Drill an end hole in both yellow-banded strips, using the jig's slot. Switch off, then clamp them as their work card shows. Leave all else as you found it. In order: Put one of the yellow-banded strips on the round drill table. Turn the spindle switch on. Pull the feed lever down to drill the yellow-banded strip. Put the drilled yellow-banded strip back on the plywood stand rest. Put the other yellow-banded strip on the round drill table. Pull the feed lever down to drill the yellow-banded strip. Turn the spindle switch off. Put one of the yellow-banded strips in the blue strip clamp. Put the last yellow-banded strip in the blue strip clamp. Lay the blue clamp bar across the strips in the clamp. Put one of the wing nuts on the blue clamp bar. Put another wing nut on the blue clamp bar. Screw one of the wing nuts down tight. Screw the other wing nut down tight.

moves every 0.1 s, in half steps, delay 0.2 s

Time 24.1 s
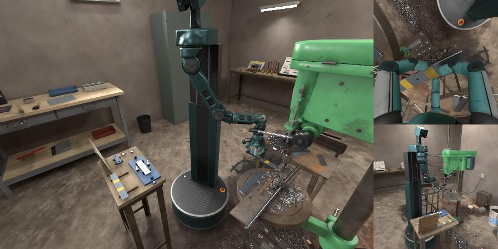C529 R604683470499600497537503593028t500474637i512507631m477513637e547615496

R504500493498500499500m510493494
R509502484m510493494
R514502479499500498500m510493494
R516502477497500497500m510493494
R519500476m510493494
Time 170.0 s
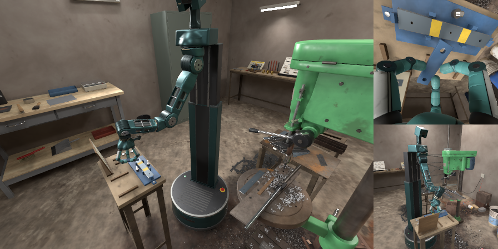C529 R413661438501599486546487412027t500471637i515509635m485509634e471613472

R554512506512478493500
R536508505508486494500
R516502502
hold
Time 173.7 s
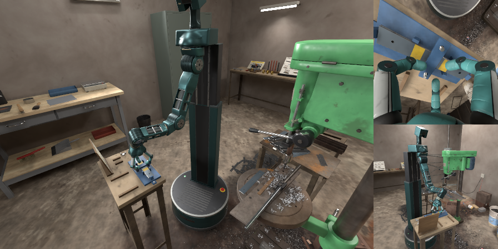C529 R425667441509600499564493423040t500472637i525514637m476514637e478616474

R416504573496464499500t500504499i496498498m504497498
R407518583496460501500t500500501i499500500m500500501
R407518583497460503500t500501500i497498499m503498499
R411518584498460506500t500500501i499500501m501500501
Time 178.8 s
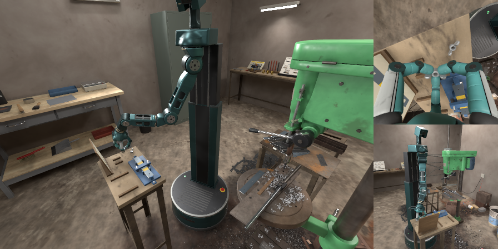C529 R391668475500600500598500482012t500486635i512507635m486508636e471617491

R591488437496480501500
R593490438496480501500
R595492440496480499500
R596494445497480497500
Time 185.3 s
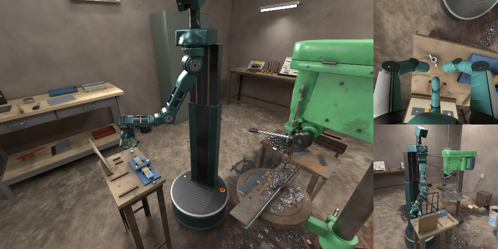C529 R394671489501600500535500406030t500477636i520512636m480512636e464613489

hold
hold
hold
hold
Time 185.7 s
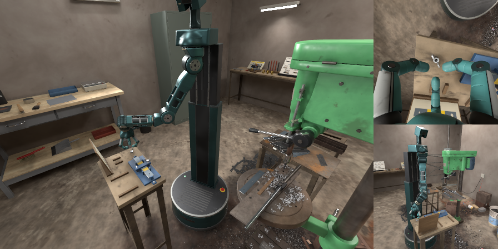C529 R394671489501600500535500406030t500477636i520512636m480512636e464613490

R502512501
R502528501
R502540501
R502544501
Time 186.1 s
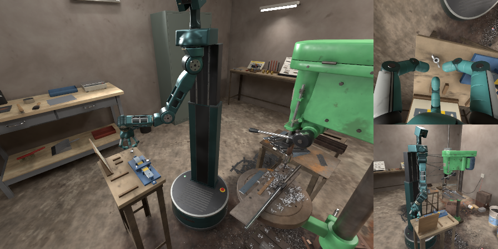C529 R394674489501600500535500406030t500477636i520512636m480512636e464613490

R500540500
R500530500t500504500i498499500m502499500
R500516500t500509500i493496500m507496500
R499508502t500512500i490494500m510494500
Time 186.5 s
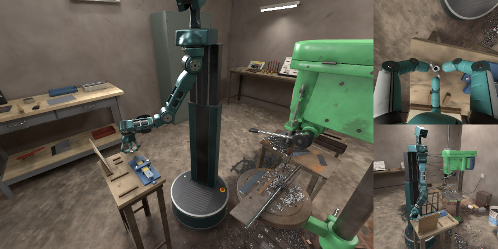C529 R394681489501600500535500406030t500477636i520512636m480512636e463613489

Rt500502500i497498500m503498500
R500500500t500501499i497498498m503498498
Rt500501497i495497495m504498496
Rt500504497i494496495m505497496
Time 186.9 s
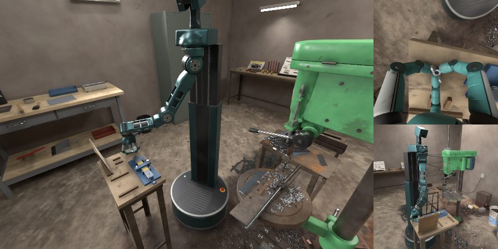C529 R394683489501600500535500406016t500484636i515509637m486508636e463613489

Rt500503498
Rt500503499i494496497
hold
hold
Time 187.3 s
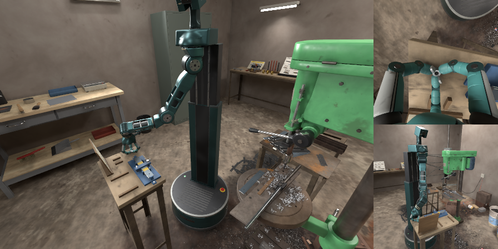C529 R394683489501600500535500406013t500486635i514508635m488507635e463613489

hold
R500488500i494496496
R500472500i494496496
R500456500i494496496m504498498
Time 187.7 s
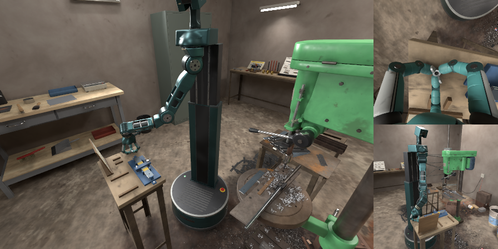C529 R394683489501600500535500406012t500486635i514508636m488507635e463613489

R502444501i494496496
R500448500i494496496
R500462500i494496496
R498480499i494496496
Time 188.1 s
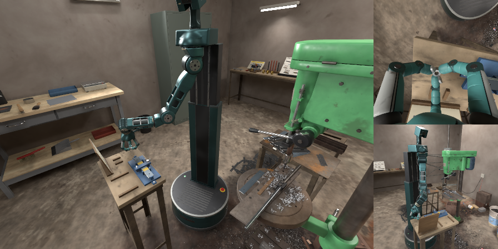C529 R394673489500600500535500406012t500486635i514508636m488507635e464614490

Ri494496496
Ri494496496
Ri494495496
Ri494495496
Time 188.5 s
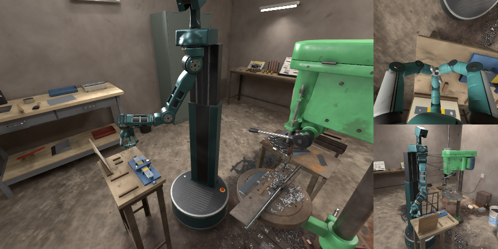C529 R394669489501600500535500406012t500486635i514508636m488507635e464614490

R499500496498506501500i494495496
R496502491496512501500i494495496
R494504484494520500500i494495496
R489506478491528502500i494495496m503498499
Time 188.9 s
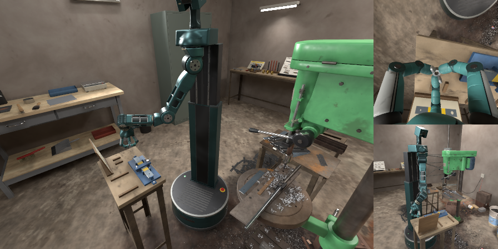C529 R394669488500600499531499405012t500486635i513508636m488507635e463613489

R485508471489538503500i495495496
R485510463485548500500i495495495
R483508454485560502500i495495496m504497498
R482506450485568502500i495495496
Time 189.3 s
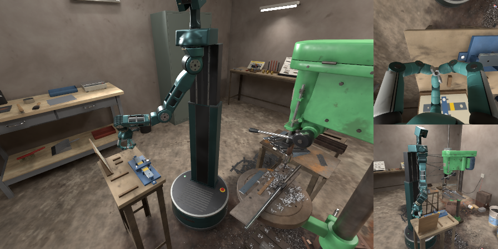C529 R391671480497599489498489401012t500486635i513508636m488507636e457609487

R483506446487574503500i495495496
R484504444487576503500i495495496m503497498
R489502441489578503500i495495496
R495500443489580501500i495495496
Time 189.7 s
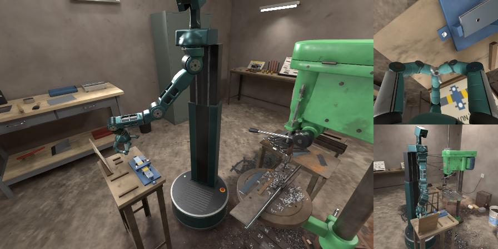C529 R387673470488598484454481414012t500486635i513508636m488507636e448600483

R499498444489580501500i495495496
R504496445492580500500i495495496
R512498447492580498500i495495496
R520496449493580496500i495495496
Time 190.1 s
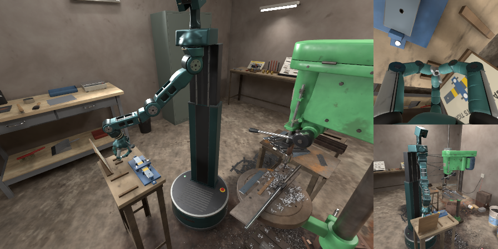C529 R387672456478597488411475462012t500486635i513508636m488507636e444594479

R527494451491580494500i495495496
R533490453491580494500i495494496
R544484458492580492500i495494496
R552478460491578487500i495494496
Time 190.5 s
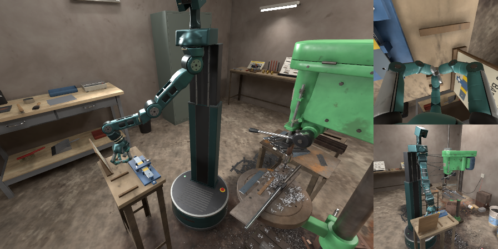C529 R392671447477597496403478513012t500486635i513508636m488507636e448598477

R560474468490574485500i495494496
R565476474490570483500t500503498i495494495
R565484482492560483500i495494495
R559490489492552483500i495494496
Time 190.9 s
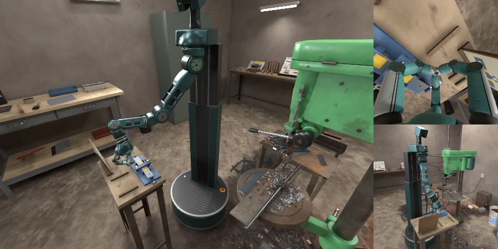C529 R405666440486599499423490563012t500486635i513508636m488507636e459608479

R552498493493542486500i495494496
R543504495495532488500i495494496
R532504498498522491500i495494496
R521502499500514494500i495494496
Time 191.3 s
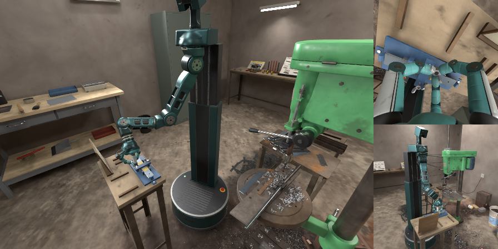C529 R417665437497600497448501586012t500487635i513508636m488507636e468614483

R511502499499506498500i495494496
Ri495494496
Ri495494496
Ri495494496
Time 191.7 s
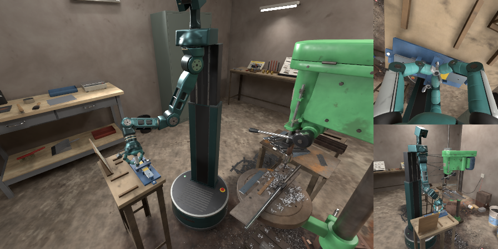C529 R420666437499600497452502588012t500487635i513508636m488507636e471616484

Ri495494496
Ri495494496
Ri495494496
Ri495494496
Ri495494496
Ri495494496
R500502500i495494496
R498512501504500499500i495494496
R497522503509500498500i495494496
R499524502i495494496
R499520502i495494496
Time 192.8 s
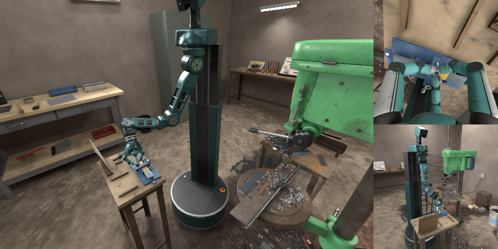C529 R419668438499600500452500588012t500487635i513508636m488507636e470615483

R500518500502500501500i495494495m503497497
R500514500502502501500i495494495m503497497
R500508500500504500500i495494496
R500502500498510499500t500503499i495494496m503497498
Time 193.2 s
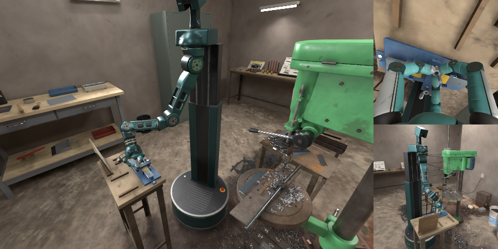C529 R419672438499600502452498588012t500487635i513508635m488507635e470615483

R500502500500526500500i495494496m503497498
R498502499500544500500i495494496m503497498
R498502499500558500500i495494496m503497498
R498502499500566500500i495493496m503497498
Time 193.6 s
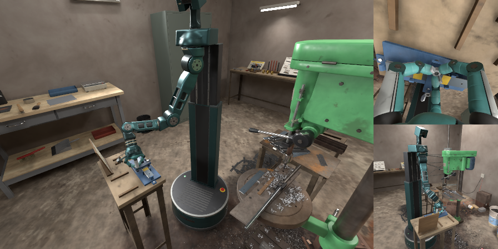C529 R419672438500600502464498593012t500487635i513508635m488507635e473617484

R498502499500568500500i495493496m503497498
R498502499500564500500i495493496m503497498
R498502499500542500500i495493496m503497498
Ri495493496m503497498
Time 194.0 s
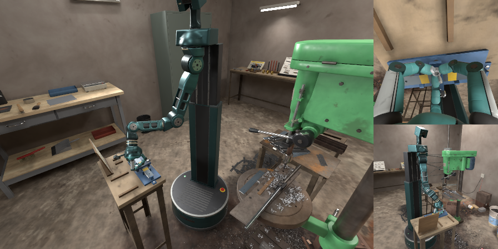C529 R419672438501600501511498599012t500487635i513508635m488507635e479620486

R500502500i495493496m503497498
Ri495493496m503497498
Ri495493496m503498498
Ri495493496
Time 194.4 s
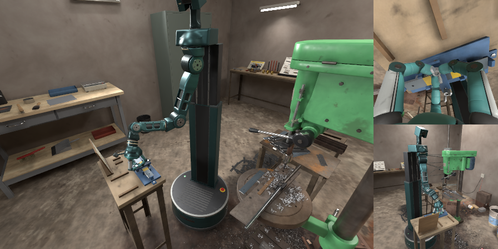C529 R419672438501600501523498597015t500486635i515509636m487508635e480620486

Rt500502499i496495497m502498499
Rt500501500i499498499m501499500
R500500500t500499500i501500500m499500500
Rt500498500m499501500
Rt500498500i501501500m498501500
Rt500497500i502501500m498501500
Rt500493501i505503500m494503500
Rt500491501i506503500m493504500
Ri504502501m495503501
Rt500497501
